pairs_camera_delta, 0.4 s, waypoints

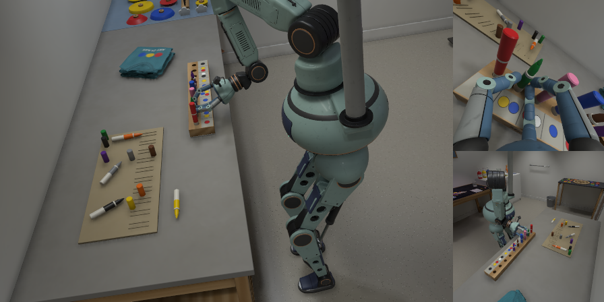R -109 -160 1567, -86 50 9, -26 -59 77, 13, tips 0 -22 147, 6 9 144, -8 8 143. Base. Camera 1720, -13 -76 -64

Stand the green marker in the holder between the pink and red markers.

position x=+1 y=-6 z=-5 rotation rx=+0.3 ry=-0.4 rz=-0.4 grip=+23 thumb thumb_x=+0 thumb_y=-4 thumb_z=+0 index index_x=+15 index_y=+5 index_z=+1 middle middle_x=-15 middle_y=+6 middle_z=+3 | base forward=+0 left=+0 turn_left=+0.0
